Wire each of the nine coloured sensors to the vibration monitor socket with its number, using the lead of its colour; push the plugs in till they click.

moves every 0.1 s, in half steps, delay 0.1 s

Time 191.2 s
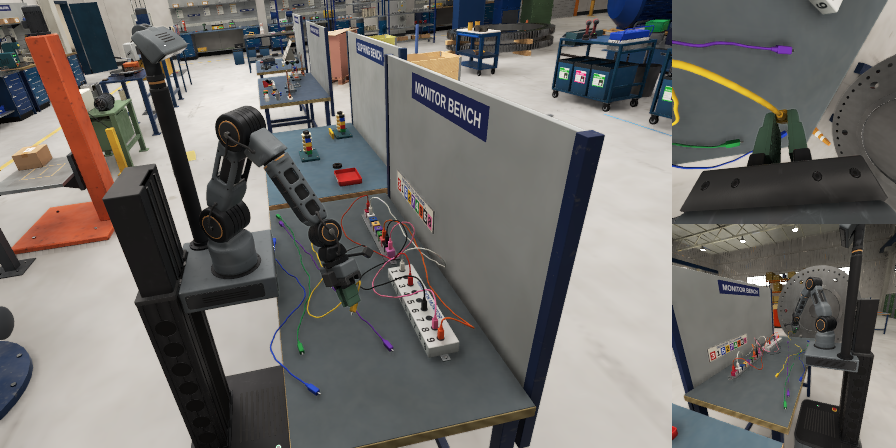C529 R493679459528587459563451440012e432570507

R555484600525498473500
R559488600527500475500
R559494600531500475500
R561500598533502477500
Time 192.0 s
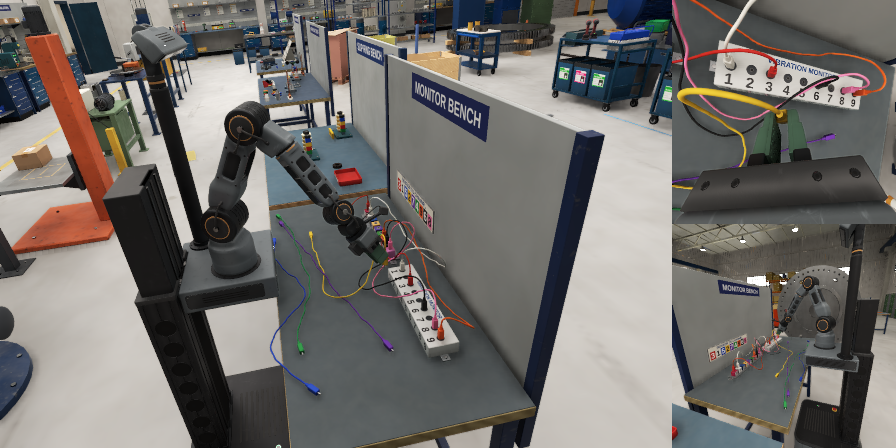C529 R520675504560580496542464417012e436570516

R550536554534514489500
R547544538534516493500
R541550523532518495500
R534552511528520495500
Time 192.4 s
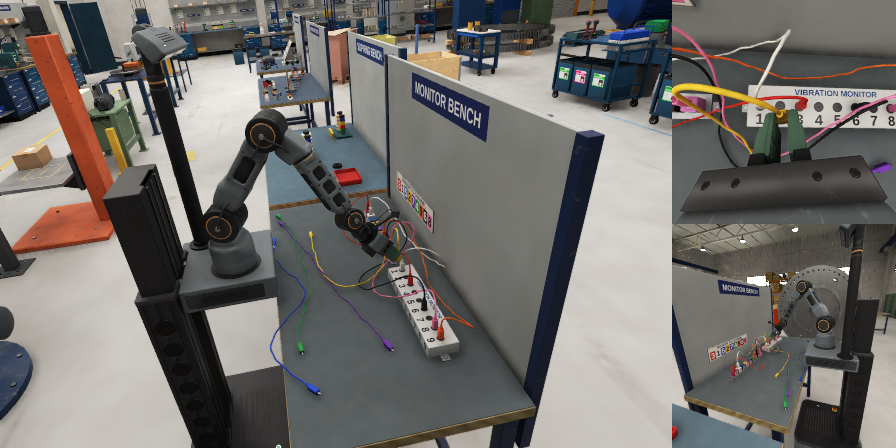C529 R530683516567574509530484406012e448577517

R526550501524520497500
R514530496514512498500
R504510498
hold
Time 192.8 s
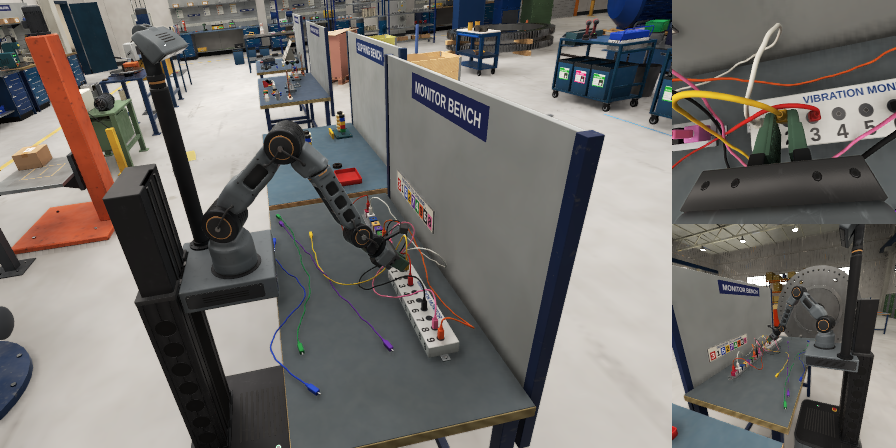C529 R536692517570570512517500402012e457585516

hold
hold
hold
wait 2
R498514500
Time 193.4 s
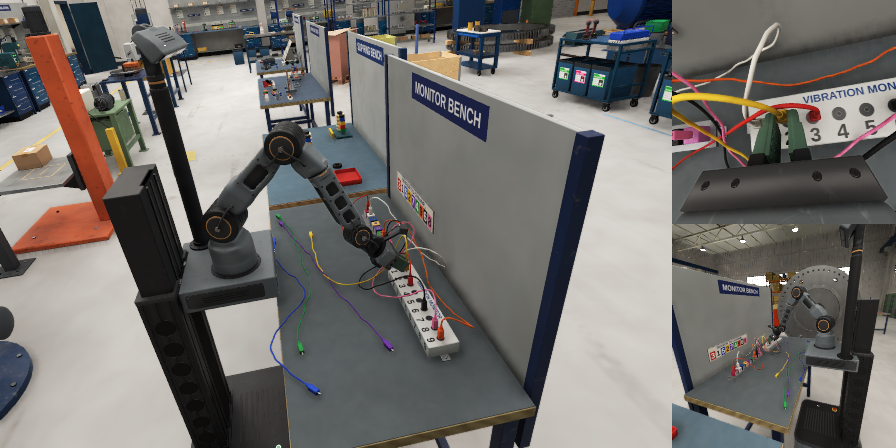C529 R536692517570570512517500401012e457585516

R496526498
R498524498500500498500
R498518500
R498518500500500500500
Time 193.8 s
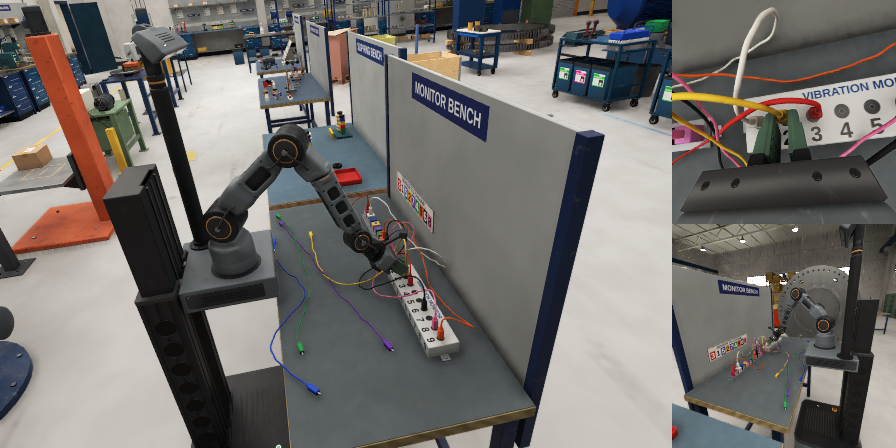C529 R536696516570570512517500402012e460587515

R500520500500500502500
R500524500500500504500
R498532500498500508500
R498538500
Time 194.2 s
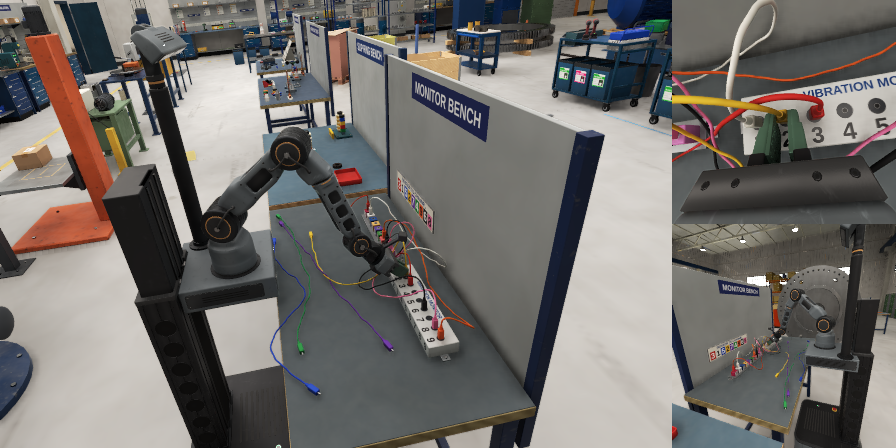C529 R536698517571569513517500402012e461589515

R498544500
R500540500500500512500
R498538500
hold
